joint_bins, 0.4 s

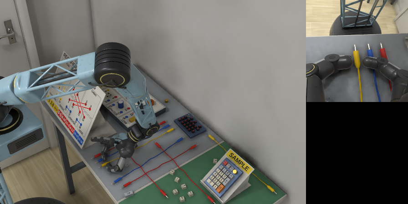R joints 51 61 24 112 -29 61 -82, 374 -206 10, -64 29 -71, 26 95 16, 18, tips 0 -21 157, 30 125 157, 0 20 160, -30 125 157. Torso joints 580. Base. Camera -204 -1207 1358, 49 58 -65, 76 -64 1

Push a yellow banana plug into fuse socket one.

128 128 128 128 128 128 128 15 128 132 128 128 128 128 128 123 128 128 128 128 128 128 128 128
